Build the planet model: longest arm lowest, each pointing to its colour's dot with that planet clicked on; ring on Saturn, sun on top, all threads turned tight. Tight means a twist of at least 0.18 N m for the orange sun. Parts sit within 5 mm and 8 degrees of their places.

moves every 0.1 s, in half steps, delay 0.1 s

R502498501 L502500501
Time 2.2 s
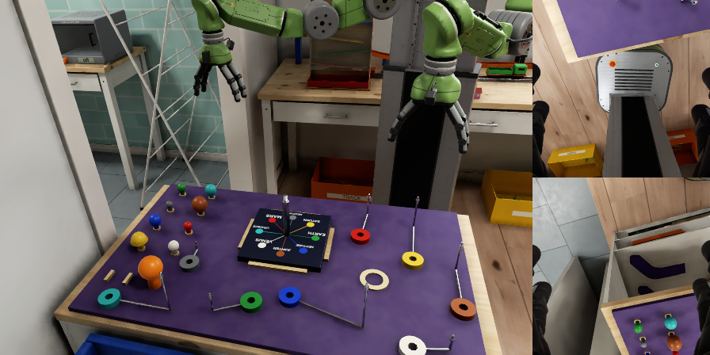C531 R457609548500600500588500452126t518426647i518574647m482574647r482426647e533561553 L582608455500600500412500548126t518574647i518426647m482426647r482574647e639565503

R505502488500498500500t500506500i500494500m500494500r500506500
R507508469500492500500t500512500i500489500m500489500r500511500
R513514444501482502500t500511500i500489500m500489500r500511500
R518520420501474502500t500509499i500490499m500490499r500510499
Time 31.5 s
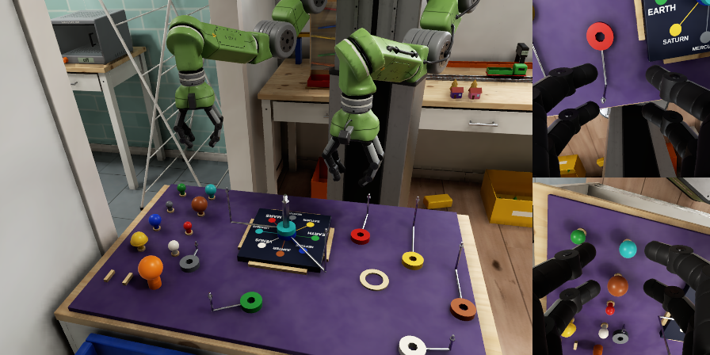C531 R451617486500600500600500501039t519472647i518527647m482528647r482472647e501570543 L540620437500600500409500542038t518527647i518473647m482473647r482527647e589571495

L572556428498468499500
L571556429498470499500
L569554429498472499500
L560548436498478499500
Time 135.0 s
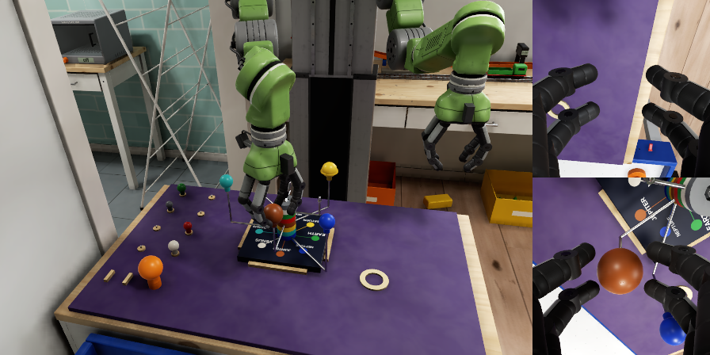C531 R496617407500600500575500566041t518472647i518528646m482528646r482472646e490558484 L586609431500600500599500485038t519527646i518473646m482473646r482527646e582572504

R445446533500516500500t500503500i500498500m500498500r500503500
R419468551500524500500t500505500i500495500m500496500r500505500
R400494563502532499500t500504500m500496500r500504500
R391514568502538499500t500508498i500487497m500488497r500512497
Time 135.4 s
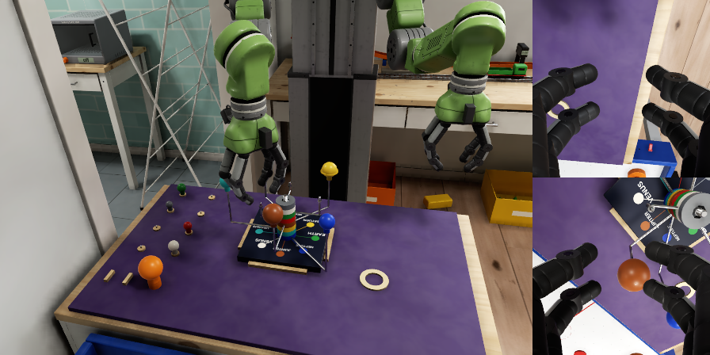C531 R485608413500600499582501558036t518475647i518526647m482527646r482474646e486559489 L586609431500600500599500485038t519527646i518473646m482473646r482527646e582572504

R390522566500538500500t500501500i500499500m500499500r500501500
R394530565501540502500m500501501
R400540563502540501500t500497501
R410560556502536499500
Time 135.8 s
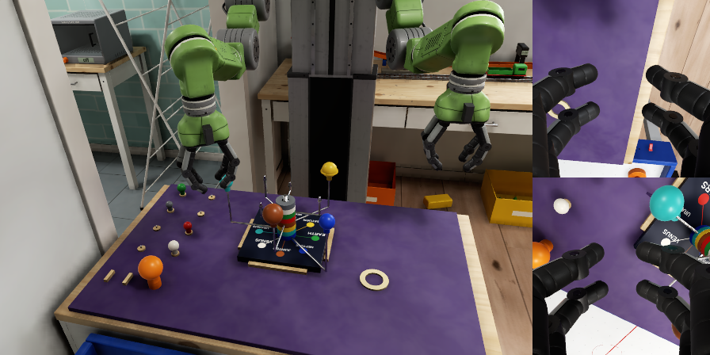C531 R462612426500600499595500532027t518478646i518521646m482522646r482479646e477566501 L586609431500600500599500485038t519527646i518473646m482473646r482527646e582572504

R424578548500534500500
R448586534501528502500
R470584519501520502500
R488566508501510502500
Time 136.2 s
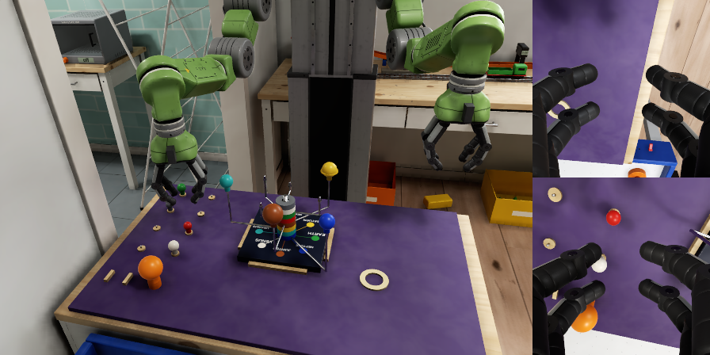C531 R446628436501600500600499508030t518477647i518523647m482523647r482477646e473573508 L586609431500600500599500485038t519527646i518473646m482473646r482527646e582572504

R497542503499504502500
R501520502
hold
R501498502500500500500
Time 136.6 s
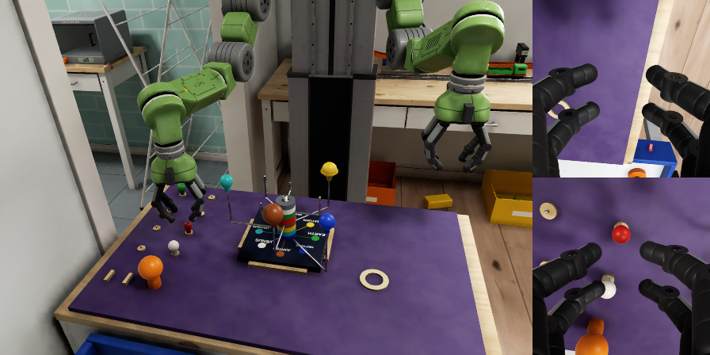C531 R444638437500600500600500502030t518477647i518523647m482523647r482477646e473575509 L586609431500600500599500485038t519527646i518473646m482473646r482527646e582572504

hold
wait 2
R501498502
R502498501
hold
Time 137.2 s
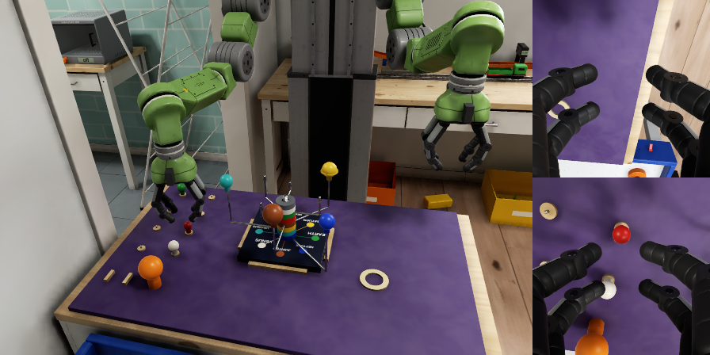C531 R444638437500600500600500502030t518477647i518523647m482523647r482477646e473575509 L586609431500600500599500485038t519527646i518473646m482473646r482527646e582572504

hold
hold
R500524500
R500550500
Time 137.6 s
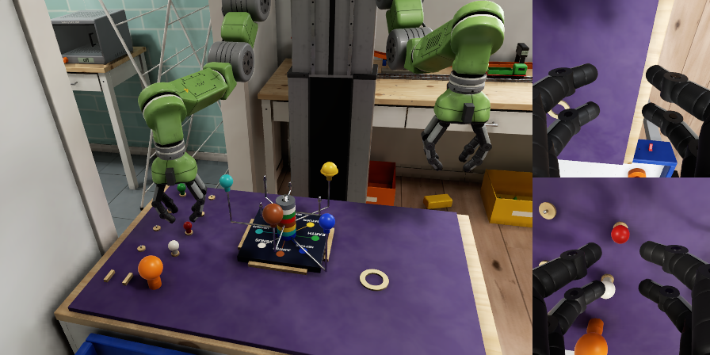C531 R444639437500600500600500502030t518477647i518523647m482523647r482477646e473575509 L586609431500600500599500485038t519527646i518473646m482473646r482527646e582572504

R501552502
R501540502t500503500i500497500m500497500r500502500
R501524504t500508500i500492500m500492500r500508500
R501512504t500506500i500494500m500494500r500506500
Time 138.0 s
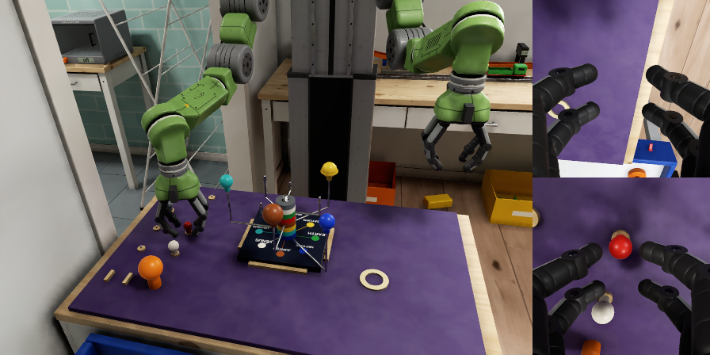C531 R444649437500600501600500502027t518479647i518522647m482522647r482478646e472576508 L586609431500600500599500485038t519527646i518473646m482473646r482527646e582572504

Rt500504498i500493498m500493498r500506498
R501500502t500501500i500498500m500498500r500501500
Rt500499500i500500501m500496500r500504500
Ri500501501r500502501
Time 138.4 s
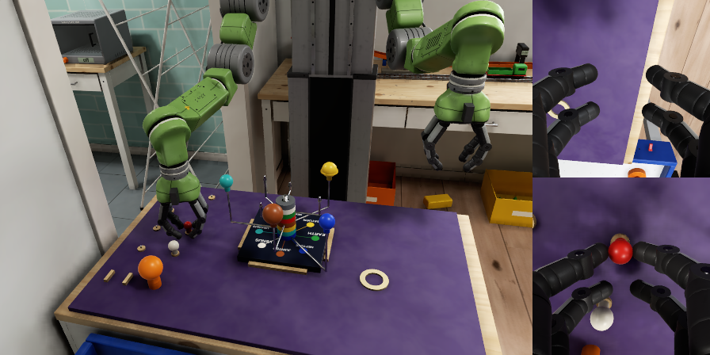C531 R444650437500600500600500502018t518483646i518517646m482515646r482484646e472576508 L586609431500600500599500485038t519527646i518473646m482473646r482527646e582572504

Rt500499500m500496500r500504500
Rt500503499i500494498m500497499r500502499
Rt500510497i500485494m500489495r500511495
Rt500501500i500497499m500499500r500501500
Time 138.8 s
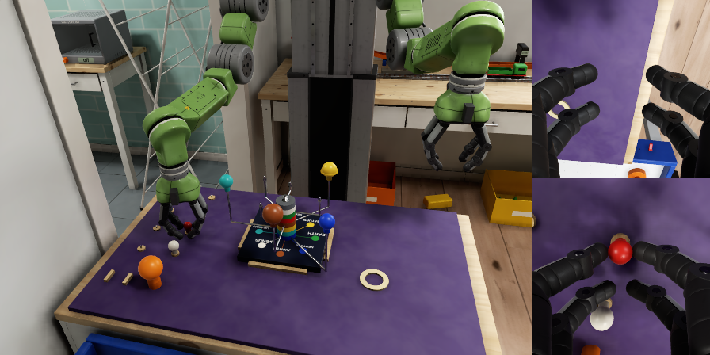C531 R444650437500600500600500502017t518483646i518516647m482511646r482488646e472576508 L586609431500600500599500485038t519527646i518473646m482473646r482527646e582572504

Rt500514494i500479491m500483492r500517492
Rt500527485i500462477m500468479r500532479
Rt500536476i500452463m500459465r500541466
Rt500535478i500453464m500461467r500539468
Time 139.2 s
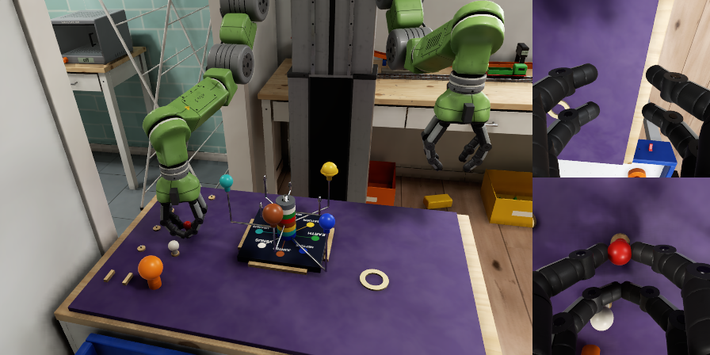C531 R444650437500600500600500502013t518485645i518514646m482504643r482495643e472576508 L586609431500600500599500485038t519527646i518473646m482473646r482527646e582572504

hold
R501496502i500452463m500461467r500539468
R501478502m500460466r500540467
R501458502
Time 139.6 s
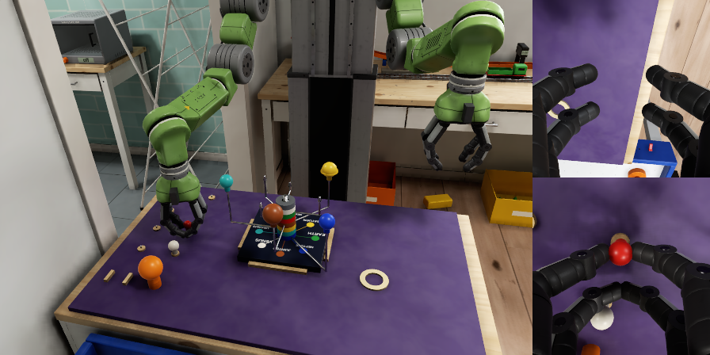C531 R444650437500600500600500502013t518485645i518514646m482504643r482495643e472576508 L586609431500600500599500485038t519527646i518473646m482473646r482527646e582572504

R501434502500504500500
R503412503500508500500
R516396506500512500500
R531392507502516499500
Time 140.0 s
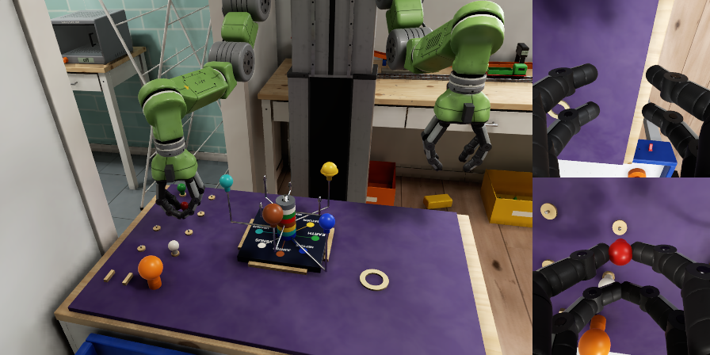C531 R445634437500600499600500498013t518485645i518514646m482504643r482495643e473575510 L586609431500600500599500485038t519527646i518473646m482473646r482527646e582572504

R553400511502518499500
R575414515502520499500
R593432518502520499500
R602448520501520498500
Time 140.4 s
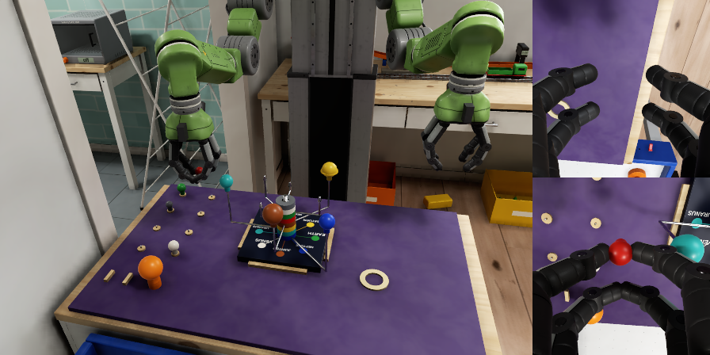C531 R458613440499600499599501485013t518485645i518514646m482504643r482495643e477572512 L586609431500600500599500485038t519527646i518473646m482473646r482527646e582572504

R609462522501520498500
R609476522502518499500
R596496519502514499500
R575516515501510498500
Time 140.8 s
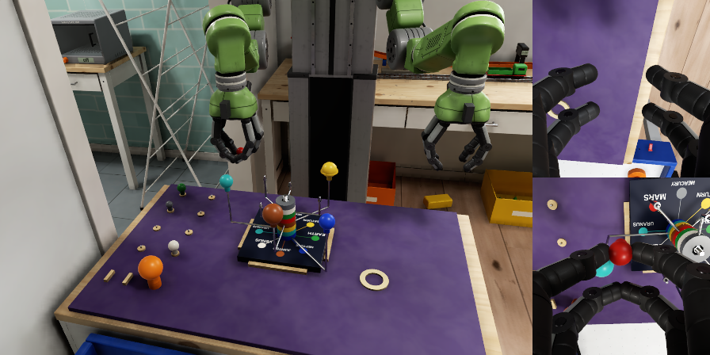C531 R480606444499600499596501471013t518485645i518514646m482504643r482495643e484570516 L586609431500600500599500485038t519527646i518473646m482473646r482527646e582572504

R547528511
R521528506
R505516503
Re500468515
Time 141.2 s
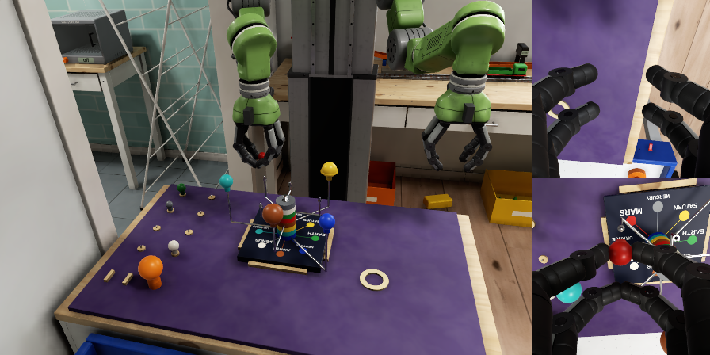C531 R489612446500600500595500468013t518485645i518514646m482504643r482495643e487574518 L586609431500600500599500485038t519527646i518473646m482473646r482527646e582572504

hold
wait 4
R499500502
hold
R499500502
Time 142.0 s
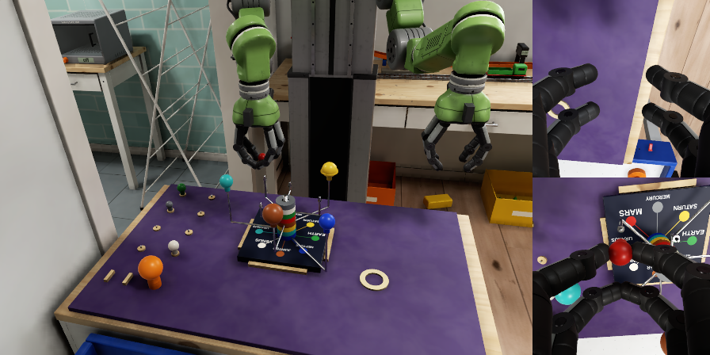C531 R489612445500600500595500468013t518485645i518514646m482504643r482495643e487574518 L586609431500600500599500485038t519527646i518473646m482473646r482527646e582572504

hold
hold
R502514506
R502528508e499510511
R502528506e500506513
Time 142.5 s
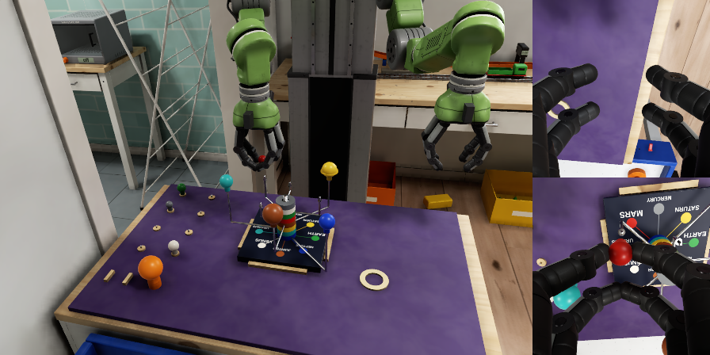C531 R489615446500600500595500468013t518485645i518514646m482504643r482495643e487575519 L586609431500600500599500485038t519527646i518473646m482473646r482527646e582572504

R501522504
R499516504
R499512502
R501510502
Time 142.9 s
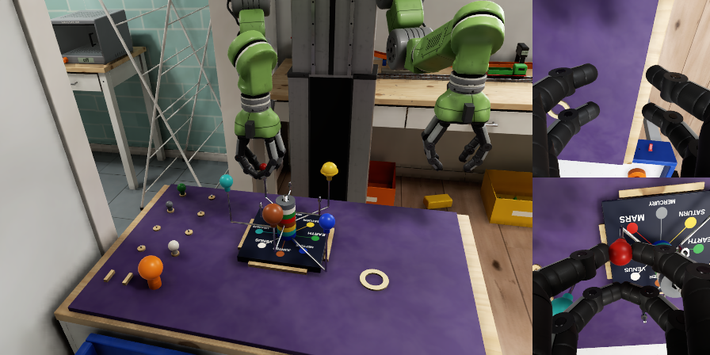C531 R489619447500600500595500468013t518485645i518514646m482504643r482495643e487576521 L586609431500600500599500485038t519527646i518473646m482473646r482527646e582572504

R501508502
hold
R499500502
hold
hold
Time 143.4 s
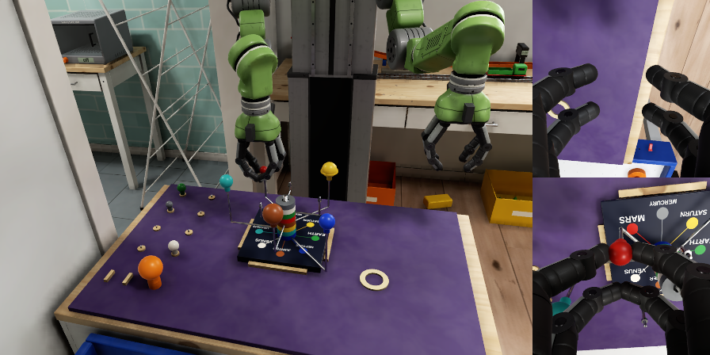C531 R489621446500600500595500468013t518485645i518514646m482504643r482495643e487577521 L586609431500600500599500485038t519527646i518473646m482473646r482527646e582572504

hold
R497504505495500497500
R496508507491500497500
R495508510490500495500
R495508512490500495500
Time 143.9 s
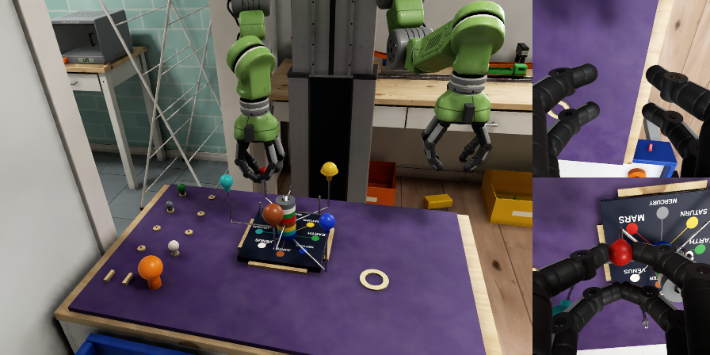C531 R489622447501600498595498468013t518485645i518514646m482504643r482495643e486578524 L586609431500600500599500485038t519527646i518473646m482473646r482527646e582572504

R495512512490500495500
R497514509490500495500
R498516507
R497518505
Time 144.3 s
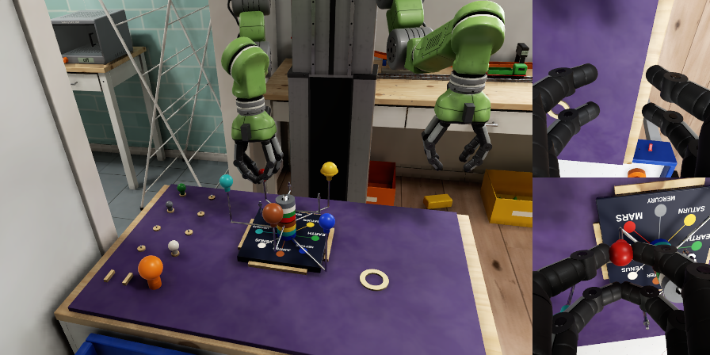C531 R488623448506599489595491469012t518486645i518514646m482504643r482495643e486581529 L586609431500600500599500485038t519527646i518473646m482473646r482527646e582572504

R499518502
R501520502500500500500
hold
hold
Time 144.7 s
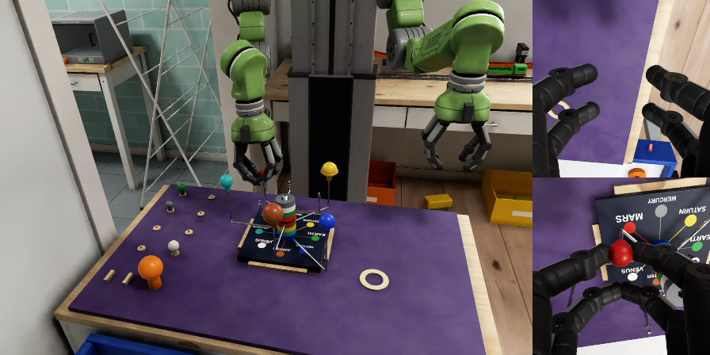C531 R488624448506599489595490469012t518486644i518514645m482504643r482495643e485581530 L586609431500600500599500485038t519527646i518473646m482473646r482527646e582572504

hold
R501502498507500504500t500519491i500472486m500477486r500523486
R505488494513500509500t500501500i500499500m500499500r500501500
R505482490514500511500t500499500i500500501m500501500r500499500
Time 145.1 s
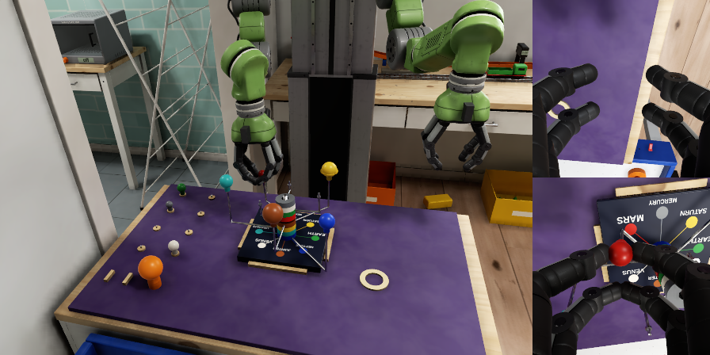C531 R488624448505600492595493469013t518485645i518514646m482505643r482495643e486581528 L586609431500600500599500485038t519527646i518473646m482473646r482527646e582572504

R507482489513500509500t500499500i500501500r500499500
R505488496t500499499i500501499m500501499r500499499
R502492501502500501500t500499499i500501499m500502499r500499499
Rt500493500i500506500m500511501r500489501
